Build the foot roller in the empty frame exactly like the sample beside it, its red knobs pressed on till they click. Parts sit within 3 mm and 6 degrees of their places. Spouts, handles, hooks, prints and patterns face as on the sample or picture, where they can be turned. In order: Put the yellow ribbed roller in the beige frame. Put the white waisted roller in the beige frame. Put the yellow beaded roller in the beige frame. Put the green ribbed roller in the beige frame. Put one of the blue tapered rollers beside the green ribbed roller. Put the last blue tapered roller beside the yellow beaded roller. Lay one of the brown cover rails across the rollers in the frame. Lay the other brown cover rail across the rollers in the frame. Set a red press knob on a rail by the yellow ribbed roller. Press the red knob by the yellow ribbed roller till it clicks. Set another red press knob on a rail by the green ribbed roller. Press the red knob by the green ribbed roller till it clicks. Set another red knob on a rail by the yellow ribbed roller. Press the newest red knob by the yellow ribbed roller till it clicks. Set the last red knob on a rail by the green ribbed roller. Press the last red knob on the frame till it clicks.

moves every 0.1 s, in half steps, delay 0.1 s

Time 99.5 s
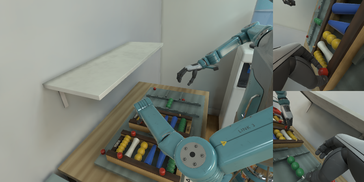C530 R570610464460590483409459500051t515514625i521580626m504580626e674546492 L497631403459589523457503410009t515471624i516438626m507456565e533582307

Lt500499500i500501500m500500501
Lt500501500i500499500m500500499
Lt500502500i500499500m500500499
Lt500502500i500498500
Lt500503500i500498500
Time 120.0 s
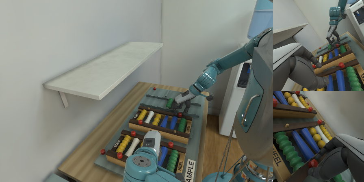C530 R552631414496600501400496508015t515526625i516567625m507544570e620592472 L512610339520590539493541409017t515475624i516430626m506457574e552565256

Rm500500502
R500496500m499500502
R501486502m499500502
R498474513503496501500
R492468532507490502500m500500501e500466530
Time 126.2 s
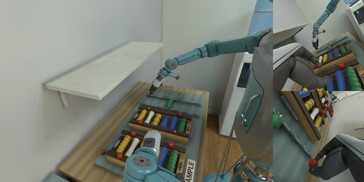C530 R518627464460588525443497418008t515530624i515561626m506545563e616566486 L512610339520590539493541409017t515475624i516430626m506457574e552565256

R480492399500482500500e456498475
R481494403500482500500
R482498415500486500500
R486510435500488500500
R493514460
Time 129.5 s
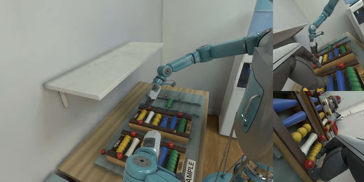C530 R510628432466593512459497409016t515525624i515569625m506543573e600569474 L512610339520590539493541409017t515475624i516430626m506457574e552565256

R486498477485500469500m500501501
R490510484490500476500
R498516494493500486500
R504524501497500492500
R508532504
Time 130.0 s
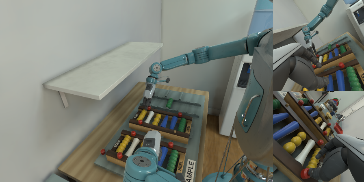C530 R508628427487599502459496409015t514526624i515569625m507544574e590568464 L513610339520590539493541409017t515475624i516430626m506457574e552565256

R508534504t502499501
R508536504
R505536502
R505536502t505497502
Rt505496502
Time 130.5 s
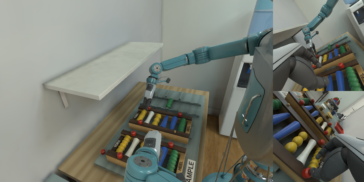C530 R509628428487599503459497409014t512528623i515569625m507544575e590568464 L513610339520590539493541409017t515475624i516430626m506457574e552565256

Rt506496502
R505534502t507495502
R503528501
R503520501t507495502e502504499
R502506506t507495502e502496506
R504496511
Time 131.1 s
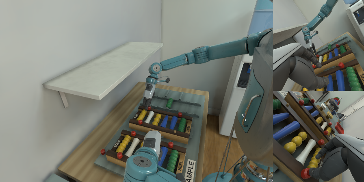C530 R508628427488599503459498409015t514526624i515569625m507544575e589567463 L513610339520590539493541409017t515475624i516430626m506457574e552566256

R509494520t506495501
R511500526t501498500
R510514522t497502499
R505526513t495503499
R500526506
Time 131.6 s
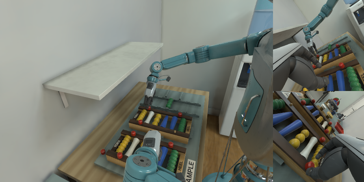C530 R511629432488599502459497409018t518523625i515569625m507544575e592567466 L512610339520590539493541409017t515475624i516430626m506457574e552565256

R500518500
R500510500
R500504500
hold
Rt500504500i500499501
Rt500506500i500497501
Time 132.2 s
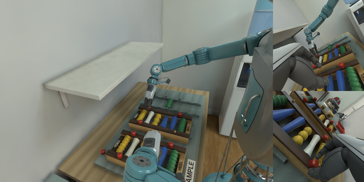C530 R511632433488599502459497409016t515525625i515569625m507544575e592569465 L512610339520590539493541409017t515475624i516430626m506457574e552565256

Rt500506500i500495500
Rt500505500i500493500
Rt500500499i500493500
Rt500502499i500498499
Rt500506498i501496498m500500498
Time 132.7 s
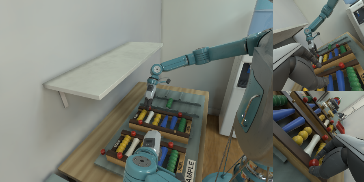C530 R511632433488599502459497409010t515529625i515563626m507544575e592569465 L512610339520590539493541409017t515475624i516430626m506457574e552565256

Rm500500497
Rm500500497
R500496500m500500497
R500492500m500500497
hold
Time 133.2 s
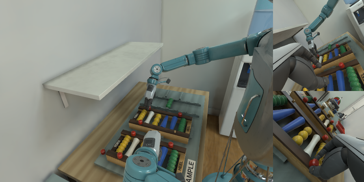C530 R511632433488599502459497409009t515530624i516563625m507544571e592569465 L512610339520590539493541409017t515475624i516430626m506457574e552565256

hold
hold
Rt500503500i500498500 L492502503498492501500
R500494500t500499500i500499500 L484504508499480503500
R502486499i500501500 L473508514495464504500
R505478502498502501500t500498500i500502500 L462510519493450504500
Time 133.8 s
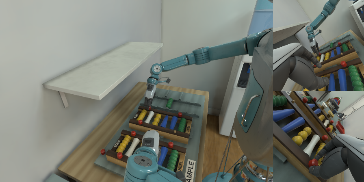C530 R510631433488599502459497409010t515530625i516564626m507544569e592569466 L510611340517590539499540408017t515475624i516430626m506457574e552565255

R521468512494504500500t500498500i500503500 L453512523492442507500
R535462522489506499500t500496500i500504500m500500502 L452514525492440507500e494472496
R543468527487506498500 L459508522494448506500
R544482525489506498500m500500502 L470504517496460508500
R544490523489506499500i499501500m500500502 L475506513496468506500
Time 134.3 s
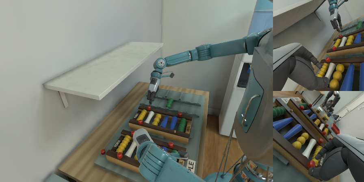C530 R517623436487599496455491411015t515526624i516568626m507544571e599567475 L499614345494593535540534415017t515475624i516430626m506457574e552559253

R544488523489506499500m500500502e549496538 L477504514497472503500
R551486531489506498500 L472506518495466504500e499544515
R561486536485508499500m499500502 L465510521494458506500e503572527
R571484541483510500500 L458510519494450506500e501586540
R582482548482510498500m500500501 L450508521498444505500
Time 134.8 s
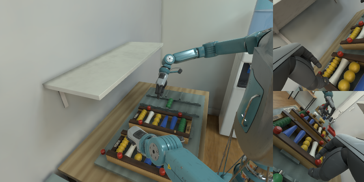C530 R530619443487598486450482416016t515525624i515569626m506544573e615566485 L491616350481594527563533430017t515475624i516430626m506457574e551568257

R592478553480510496500 L443510524503438501500
R595478554478512497500 L441512525511436494500
R597478555477512500500 L441514525518440490500
R594480552478512499500 L439516525525442485500
R586480549480510498500 L439516525528442484500
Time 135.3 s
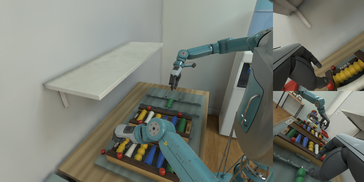C530 R554614456486594470441467426016t515525624i515569626m507544574e642564494 L476619356472594520591533474017t515475624i516430626m506457574e549589276

R566486539484508497500 L441516525528442484500
R543490527489506498500 L441516525528442484500e483518597
R521496512 L439516525530442483500e480506596
L441516525531444485500e478496596
L451528523525452487500
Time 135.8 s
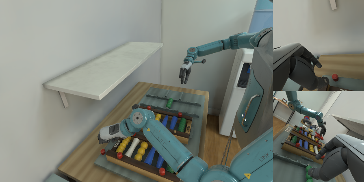C530 R569610464484590460436460435016t515525624i515569626m507544574e658558494 L462622362473592529595520526017t515475624i516430626m506457574e545597301

R500500500 L462538517520462489500
L476554510513476494500
L489562506506488498500
L497554503
L501538502
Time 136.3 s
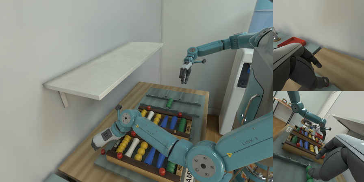C530 R570610464485590460436460435016t515525624i515569626m507544574e658558495 L452634367470588537581503559017t515475624i516430626m506457574e544596318

L500520500
hold
hold
hold
L500504500
L499508498
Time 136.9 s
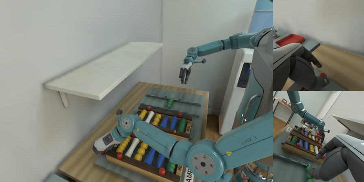C530 R570610464485590460436460435016t515525624i515569626m507544574e658558494 L451639367470588536581503559017t515475624i516430626m506457574e544596319

L499512498
L502516499
L502518499
L499518498
L498514501
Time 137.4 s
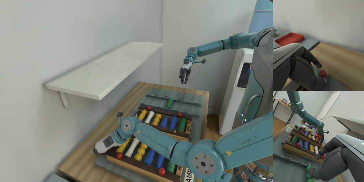C530 R570610464485590460436460435016t515525624i515569626m507544574e658558494 L452642367470588536581503559017t515475624i516430626m506457574e545597319

L500508500
L500504500
hold
hold
Lt499497500i499504500
Lt499495500i499507500
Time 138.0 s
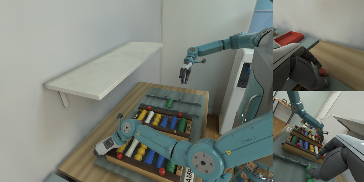C530 R570610464485590460436460435016t515525624i515569626m507544574e658558494 L451644367470588537581503559017t516475624i516430626m506457574e545597320

hold
Lt500495500i501508500
Lt499495500i501508500
Lt500497499i501504499
Lt500493498i501507497m500500498
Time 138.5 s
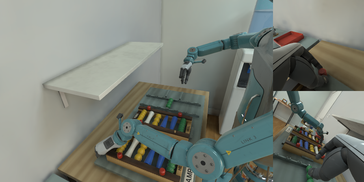C530 R570610464485590460436460435016t515525624i515569626m507544574e658558494 L452644367470588537581503559009t516472625i515438627m506457574e545597320

Lt500488496i502511495m500500497
L500500500t500486496i501512496m500500497
L500492500t500489497i501509497m500500497
L500480500t500494498i501506498m500500497
L500454500i501505499m500500497
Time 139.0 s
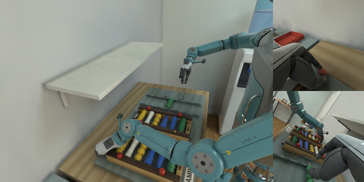C530 R570610464485590460436460435016t515525624i515569626m507544574e658559494 L452644367470588536581503559008t515471624i515439626m506457571e545597320

L502434499t501494499m500500497
L513424502500502500500m500500497e493494479
L530430507499506498500m500499498e499502473
L556452510499510498500i501507498e514516468
L581476514500514500500t501493498i501508497m500499499
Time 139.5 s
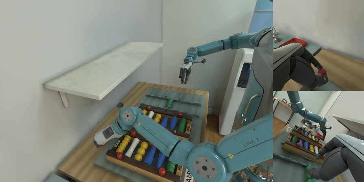C530 R570610464485590460436460435016t515525624i515569626m507544574e658558494 L455628367471588537582503557009t516471624i516438626m506456566e544596315

L598490519500516500500t501491498i501509497m500500498
L605498521500518500500t501490497i501510497
L605502521500520500500t501488497m500500498
L606502521501520497500t501487497i502512497e541524467
L606502521501518497500t501488497i502512496e540520469
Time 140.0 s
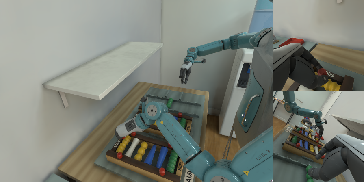C530 R570610464485590460436460435016t515525624i515569626m507544574e658559494 L480624372476588541589504545009t516471624i515439626m506456564e555605306

L606502521500518500500m500500499e540520474
L607502522500520500500
L606502521500520500500
L605500521499518498500
L605500521499518498500e537512490
